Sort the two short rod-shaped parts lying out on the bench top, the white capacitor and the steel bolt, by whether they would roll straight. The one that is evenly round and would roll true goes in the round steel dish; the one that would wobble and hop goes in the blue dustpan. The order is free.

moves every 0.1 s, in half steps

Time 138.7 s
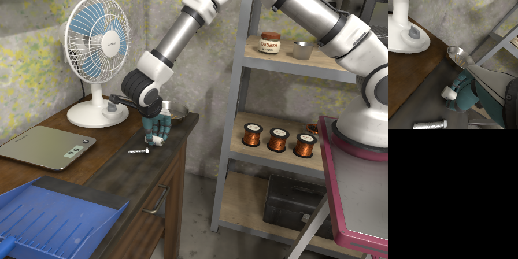C530 R479620444500600500530500595022t516529624i521567625m504566625r487564622e535500443

R501470498i499490497m500494498r500497499
R501450503
R502432511r501497499
R505424529m501495499e534460518
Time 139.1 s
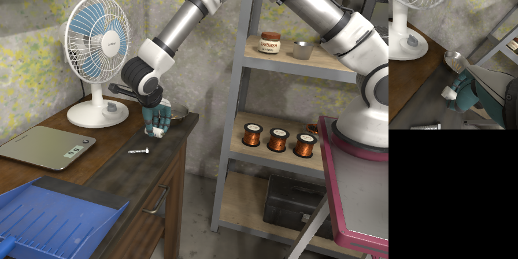C530 R479610445500600500530500595022t516529624i520567625m504565625r487564622e539494443

R506432552
R508450575
R509472588
R510490590e520498542
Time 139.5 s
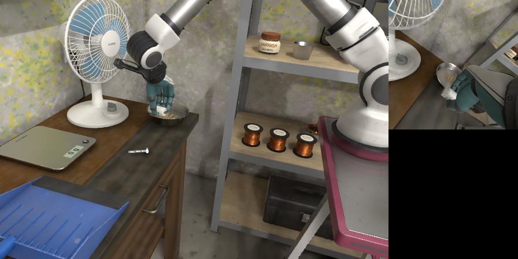C530 R481600460500600500530500595022t516529624i520567625m504565625r488564622e546487449

R509500585e513506542
R508508572e509510534
R507514559e503512528
R505516544t498515496
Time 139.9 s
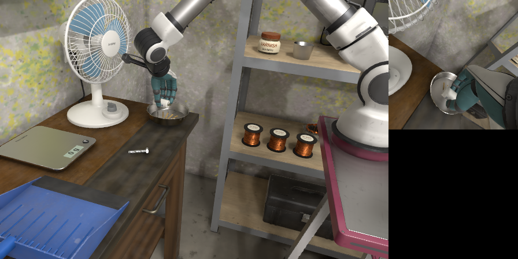C530 R482602476500600500530500595022t516529624i520566625m504565625r488564622e549489457

R504516527
R503512514
R502506504
hold
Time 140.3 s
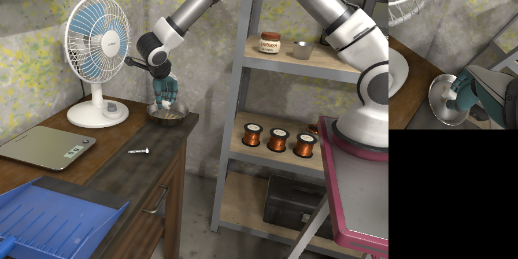C530 R482605481500600500530500595022t515529624i520566625m504565625r488564622e548490459

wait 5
R499496497
hold
hold
hold
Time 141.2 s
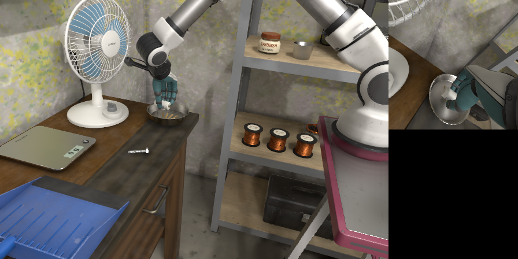C530 R482605480500600500530500595022t515529624i520566625m504565625r488564622e548491459

R499512497
R499530497
R499538497
R499534497
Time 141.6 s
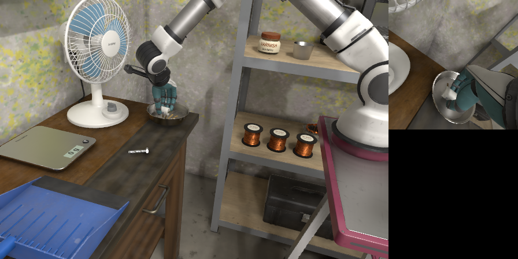C530 R482612480500600500530500595022t515529624i520566625m504565625r488564622e546494459

R499526497
R499518497
hold
R501500498i501492498m500496498
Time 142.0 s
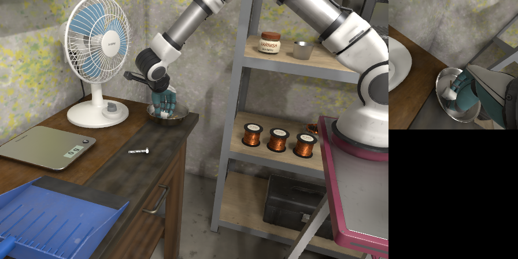C530 R481616480500600500530500595022t515529624i520566625m504565625r488564622e543497459

R501496498
hold
Rt499512497i500494499m500497499r500498499
Rt500504499i499498500m500499500r500499500
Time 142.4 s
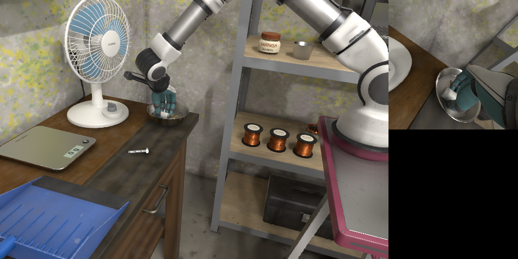C530 R481616480500600500530500595022t515528624i522566625m504565625r488564622e543497459

Rt500499500i499501500m500501500r500501500
Rt500497500i500503500m500503500r500503500
Rt500496500i500505500m500505500r500505500
hold
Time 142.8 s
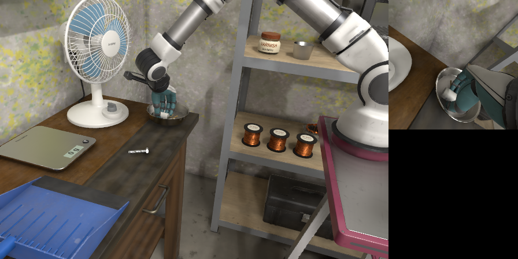C530 R481616480500600500530500595030t515525625i521570625m504569625r487568622e543497459

Rt500497500i500501500r500505500
hold
R501494498i500499500
R501476498e508492505
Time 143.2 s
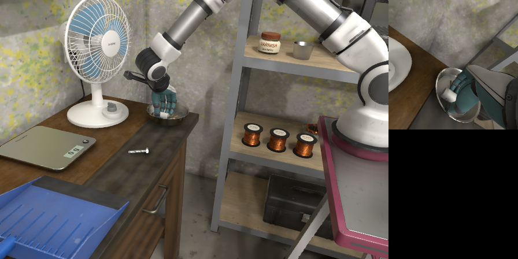C530 R481615480500600500530500595032t515523625i521570625m504571625r487572622e543497459

R501456496i500501500e517480504
R500434488500494500500
R497426472500488500500
R494442443500484500500
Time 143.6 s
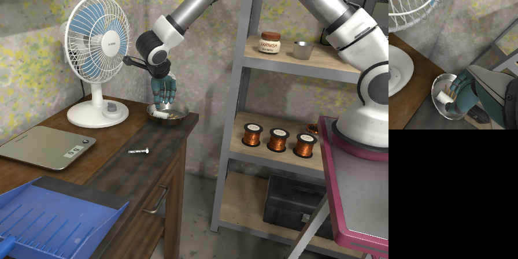C530 R481602476500600500524500597033t515523625i521571625m504571625r487572622e549489457

R489470419500482500500e502480468
R486492405500480500500e489494466
R488506406500482500500e481504466
R488510409500482500500
